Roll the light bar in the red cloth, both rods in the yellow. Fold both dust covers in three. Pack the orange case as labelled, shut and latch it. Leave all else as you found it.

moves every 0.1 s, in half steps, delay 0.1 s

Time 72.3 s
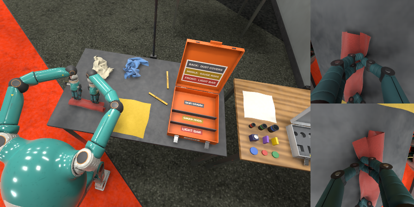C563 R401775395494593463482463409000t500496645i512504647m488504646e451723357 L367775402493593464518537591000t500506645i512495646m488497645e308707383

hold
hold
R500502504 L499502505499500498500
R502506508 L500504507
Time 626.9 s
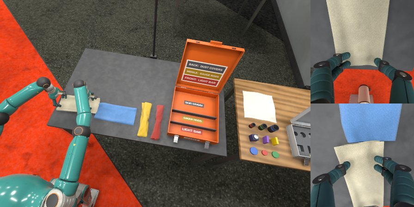C563 R394770389499600500482500402056t500463645i512536646m488536647e410717316 L341770391500600500483500402056t500537645i512464647m488464646e290719337

R501528506 L501528506
R499518503 L501518502
L500506500
hold
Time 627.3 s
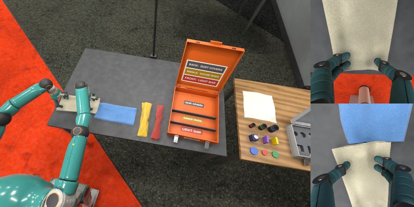C563 R394775390500600500482500402056t500463645i512536646m488536647e407720316 L341775392500600500482500402056t500537645i512464647m488464646e291722337

hold
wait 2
R501502502 L500502500
hold
R500502500 L500504500
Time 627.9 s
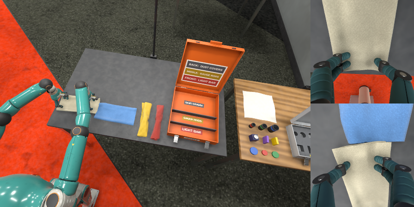C563 R394775390500600500482500402056t500463645i512536646m488536647e406721317 L341775392500600500482500402056t500537645i512464647m488464646e290722337

R499502498
R500504500 L500502500
L500502500
R500502500
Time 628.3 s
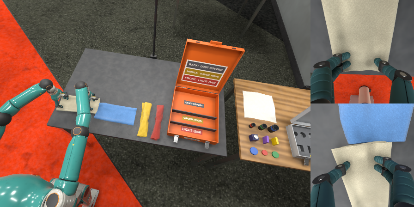C563 R394775390500600500482500402056t500463645i512536646m488536647e407721317 L341776392500600500482500402056t500537645i512464647m488464646e290722337

R500502500 L500502500
L500502500
R500502500
hold
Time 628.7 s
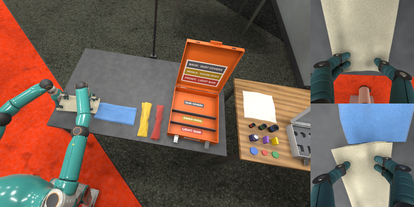C563 R394776390500600500482500402056t500463645i512536646m488536647e407721317 L341776392500600500482500402056t500537645i512464647m488464646e290723337

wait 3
R500502500 L500502500
hold
R500504500 L500504500
hold
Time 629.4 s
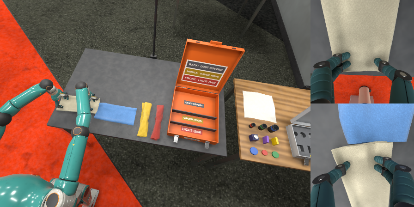C563 R394776390500600500482500402056t500463645i512536646m488536647e407721317 L341776392500600500482500402056t500537645i512464647m488464646e290723337

R500504500
hold
R500504500
R497504499 L497502499
R493504497 L492502498
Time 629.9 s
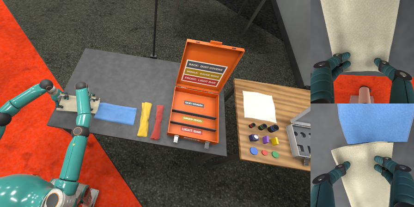C563 R394777390500600500482500402056t500463645i512536646m488536647e407722317 L341776392500600501482501402056t500537645i512464647m488464646e290723337

R490504492 L489502493
R488502484 L487502487
R487502475t500501500 L489502478498502501500
R492504467500502500500 L492502472
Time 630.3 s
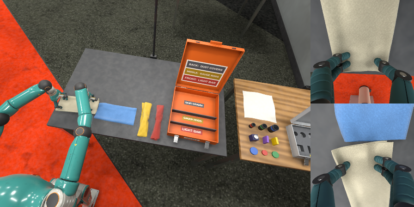C563 R392777388500600500482500402056t500462645i512536646m488536647e411722316 L339776391500600501482501402057t500537645i512464647m488464646e286723337

R494502464 L494502466500502500500
R493502462497502499500 L495502465i500501499
R493504462497502499500 L494502466498502501500
R493502462500502500500 L494502466
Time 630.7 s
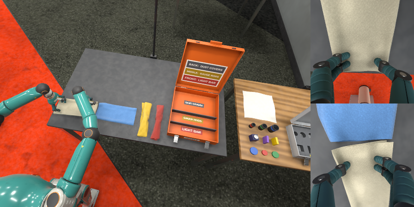C563 R390777381500600500481500402056t500463645i512536646m488536647e422722313 L338776384500600501481501402057t500537645i512464647m488464646e279723337

R496502463500502500500 L495502465497502499500m500501501
R494502464498502501500m500501500 L495502465
R493502462498502501500 L494502466500502500500i500500501
R493502462i500501501 L494502466
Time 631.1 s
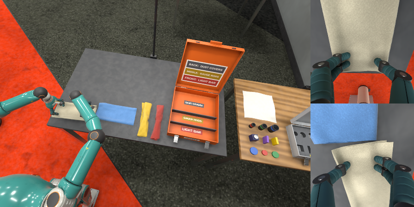C563 R388777372500600500479500402056t500463645i512536646m488536647e432722310 L336776376500600501480501402057t500537645i512464646m488463647e271723336

R494502464500502500500t500501501 L494502466498502501500m500502500
R494502464 L494502466m500502500
R493502462 L495502468497502499500
R493504462497502499500 L495502468m500502500
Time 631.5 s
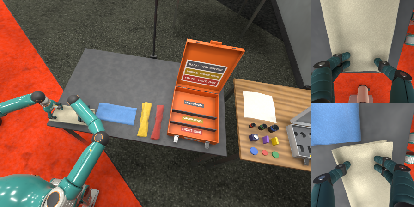C563 R387777365500600501478500402056t500463646i512535647m488536647e436722308 L335776369499600501478501402057t500537645i512464647m488463647e268723336

R494504464 L494502466498502501500
R494502464500502500500t500501499i500502500 L494502466498502501500m500503499
R493502462500502500500 L495502465
R493502462 L494502466499502498500
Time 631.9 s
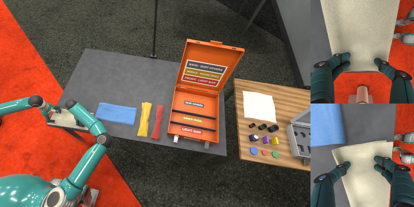C563 R386777357500600500477500403056t500463646i512536647m488536647e441722305 L334776362499600501477500403056t500537645i512464647m488464647e264723335

R494502471t500499500i500502500 L496502474
L497500488
L499500498498500501500
Li500499500m500500501
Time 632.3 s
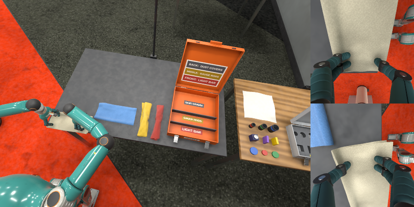C563 R385777351500600500476500403056t500463646i512536647m488536647e443722304 L333777357500600501476501403055t500537645i512464647m488465646e261723334

R500502500
Ri500501500 Lm500499500
L500502500m500499500
R499502498 L500502496
R500502496m500499500 L499502494m500499500
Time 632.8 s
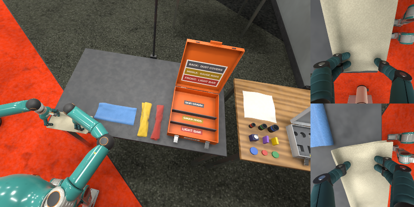C563 R385777351500600500476500403056t500463646i512536647m488536647e443722304 L333777357500600500476500403056t500537645i512464647m488465647e261723334

R499502494t500499500 L499502494m500499500
L499502494
hold
Rm500501500
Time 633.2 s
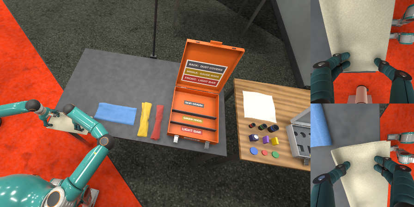C563 R384777350500600500476500403056t500463646i512536646m488535646e443722304 L332777356500600500476500403057t500537645i512463647m488463646e260723334

Li500501500
Lm500501500
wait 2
R501490497502498499500 L500492500502496499500
R502478496506494499500 L498482497504494500500
R503472493508492498500 L496474493506492499500
R503476489510492497500i500499500 L496476489508492498500
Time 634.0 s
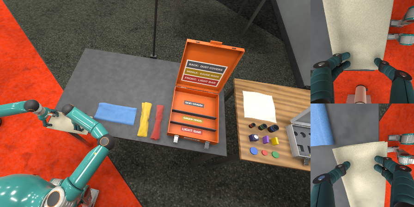C563 R385774349501600503480503402057t500463646i512537647m488536646e445720303 L332773355500600503480503402056t500537645i512464647m488464646e259722333

R502480480517496497500 L492480484517494497500
R503482470526498496500 L490484476526498496500
R505486462529500494500 L489486470529500494500
R506490459529500494500 L488490465529500494500
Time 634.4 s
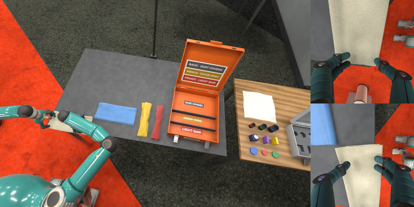C563 R386770345503599517482517403057t500463646i512536647m488536646e449718300 L330770351503599517482517403056t500537645i512464647m488464646e255720332

R505494462527500495500 L487494466527500495500
R503498463527500495500 L488498468528500497500
R502506468526502493500 L491506473527500498500
R501514474526502493500 L494514475526500496500
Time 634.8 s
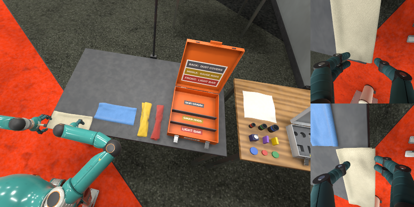C563 R386769337506593537483538409056t500463646i512536647m488536646e454717294 L328769344507592538483538409056t500537645i512464647m488464646e249718329

R499520479525500494500 L495520480525500494500
R497524483523500495500 L497524483523500495500
R497526488517500497500 L497526488515500498500
R499528494509500499500 L499528491509500499500
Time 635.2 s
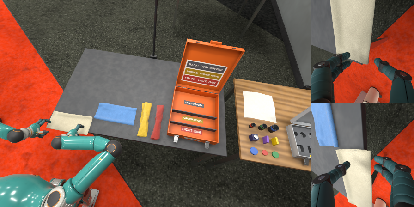C563 R386773333510584553484554417057t500463646i512536647m488536646e455719294 L327773341510584553485554417056t500537645i512464647m488464646e248721329

R500530496504500500500 L500530496504500500500
R499530498503500498500 L499530498504500500500
R499520498 L500520500
R500506500
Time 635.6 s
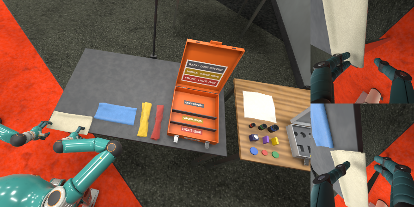C563 R386779332511582556485557419057t500463646i512536647m488536646e454724295 L327779340510582556485557419056t500537645i512464647m488464646e249726330

hold
hold
R500500504t500494500i500506500m500506500 L500502504t500506500i500494500m500494500
R502500511501498502500 L501504509
R503502512 L500506512
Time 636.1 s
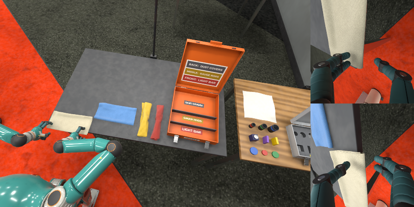C563 R386779333511582556485557419061t500460646i512538647m488538647e455724295 L327780341510582556485557419061t500540645i512462647m488462647e249727330

R503502510e501492497 L502504511
R503502512 L501504513
R503500517 L502502515
R503500517 L502502515
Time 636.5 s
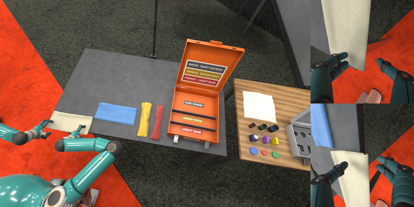C563 R387780336510582557485557419068t500457646i512542647m488542646e455723294 L327780343510582556485557419068t500543645i512458647m488458646e249727329

R503500517 L503502517
R503500517 L503502517
R502500515 L503500517e500492500
R502500515 L503500517
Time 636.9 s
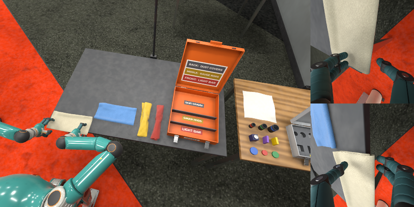C563 R387780339510582557485557419068t500457646i512542647m488542646e455723294 L328781346510582556485557419068t500543645i512458647m488458646e249727329

R502498515 L502498515
R502498515 L502498515
R502496515 L502496515
R502494508 L502492511
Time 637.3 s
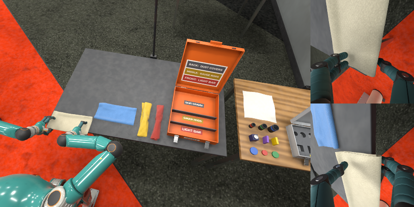C563 R388779342510582557485557419068t500457646i512542647m488542646e455723294 L328781350510582556485557419068t500543645i512458647m488458646e249726329

R502490503 L500488504
R501488502 L501486502
R501488502i500498500m500498500 L500488500
R501490502 L500488500
